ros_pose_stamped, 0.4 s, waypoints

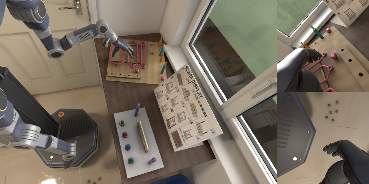R 66 -224 464, -81 12 -58, 50 -38 -78, 96, tips 15 -12 123, 21 106 124, 4 106 125, -13 107 122, -28 104 102. L 464 343 870, 5 -1 -100, -100 8 -5, 96, tips 15 17 121, 21 -111 122, 4 -111 123, -13 -111 119, -28 -107 101. Base. Camera 439 -406 1656, 13 51 -85, 99 -5 12
right_pose: {position: {x: 0.0662, y: -0.2238, z: 0.4640}, orientation: {x: -0.754, y: -0.470, z: 0.350, w: 0.297}}
right_gripper: {position: 0.0960}
right_thumb: {thumb_x: 0.0150, thumb_y: -0.0121, thumb_z: 0.1231}
right_index: {index_x: 0.0211, index_y: 0.1057, index_z: 0.1242}
right_middle: {middle_x: 0.0040, middle_y: 0.1063, middle_z: 0.1253}
right_ring: {ring_x: -0.0125, ring_y: 0.1067, ring_z: 0.1216}
right_little: {little_x: -0.0281, little_y: 0.1044, little_z: 0.1022}
left_pose: {position: {x: 0.4636, y: 0.3429, z: 0.8698}, orientation: {x: -0.676, y: 0.736, z: -0.019, w: 0.014}}
left_gripper: {position: 0.0960}
left_thumb: {thumb_x: 0.0154, thumb_y: 0.0167, thumb_z: 0.1206}
left_index: {index_x: 0.0215, index_y: -0.1106, index_z: 0.1218}
left_middle: {middle_x: 0.0036, middle_y: -0.1109, middle_z: 0.1227}
left_ring: {ring_x: -0.0127, ring_y: -0.1114, ring_z: 0.1189}
left_little: {little_x: -0.0277, little_y: -0.1067, little_z: 0.1006}
base: {forward: 0.0000, left: 0.0000, turn_left: 0.000}

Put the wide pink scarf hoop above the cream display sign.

right_pose: {position: {x: 0.0661, y: -0.2242, z: 0.4641}, orientation: {x: -0.753, y: -0.470, z: 0.351, w: 0.297}}
right_thumb: {thumb_x: 0.0149, thumb_y: -0.0120, thumb_z: 0.1231}
left_pose: {position: {x: 0.4310, y: 0.4923, z: 0.8187}, orientation: {x: -0.683, y: 0.729, z: -0.028, w: 0.023}}
left_thumb: {thumb_x: 0.0154, thumb_y: 0.0168, thumb_z: 0.1206}
left_index: {index_x: 0.0214, index_y: -0.1106, index_z: 0.1214}
left_middle: {middle_x: 0.0037, middle_y: -0.1110, middle_z: 0.1226}
left_little: {little_x: -0.0285, little_y: -0.1100, little_z: 0.0981}
base: {forward: 0.0000, left: 0.0001, turn_left: 0.000}
